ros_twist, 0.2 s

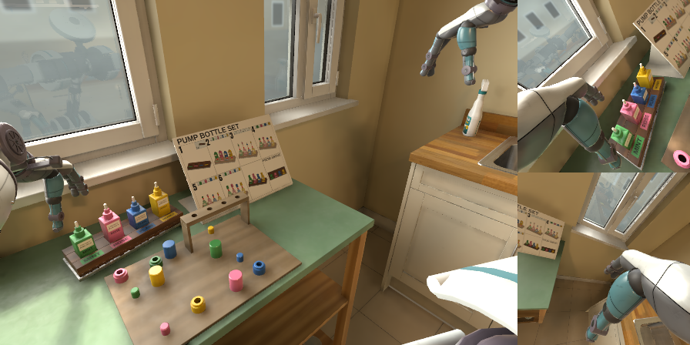R 706 -281 1320, 0 0 -100, 100 0 0, 119, tips 21 -14 152, 30 130 154, 6 130 155. L 760 725 1041, 6 -1 -100, -99 8 -6, 119, tips 21 14 152, 34 -130 153, 9 -130 155. Base. Camera 36 400 1455, 86 -21 -46, -24 -97 -2

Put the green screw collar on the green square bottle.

right_twist: {linear: {x: 0.000, y: 0.000, z: 0.000}, angular: {x: 0.00, y: 0.00, z: 0.00}}
right_gripper: {position: 0.119}
right_thumb: {thumb_x: 0.000, thumb_y: 0.000, thumb_z: 0.000}
right_index: {index_x: 0.000, index_y: 0.000, index_z: 0.000}
right_middle: {middle_x: 0.000, middle_y: 0.000, middle_z: 0.000}
left_twist: {linear: {x: -0.011, y: -0.028, z: 0.020}, angular: {x: 0.00, y: 0.00, z: 0.13}}
left_gripper: {position: 0.118}
left_thumb: {thumb_x: 0.000, thumb_y: -0.026, thumb_z: 0.004}
left_index: {index_x: 0.004, index_y: 0.021, index_z: 0.006}
left_middle: {middle_x: 0.000, middle_y: 0.006, middle_z: 0.000}
cmd_vel: {linear: {x: 0.000, y: 0.000}, angular: {z: 0.00}}
